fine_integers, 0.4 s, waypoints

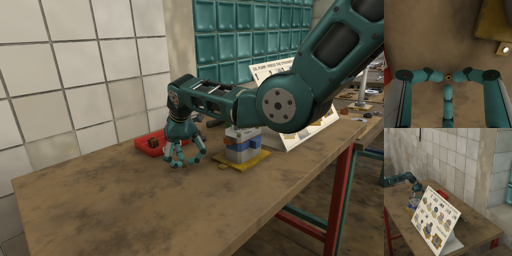R 605 42 11, 0 0 -100, -97 25 0, 22, tips 0 -20 136, 17 10 136, -17 10 136. Base. Camera 67 351 346, 79 -51 -34, -56 -82 -8
60520,4242,1069,19276,-24761,-21,2226,0,-1954,13639,1663,960,13616,-1692,977,13635,0,0,0

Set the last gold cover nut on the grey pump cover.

60355,4234,-389,19610,-24495,-22,2268,0,-1978,13612,1717,918,13631,-1703,1010,13650,16,-1,0
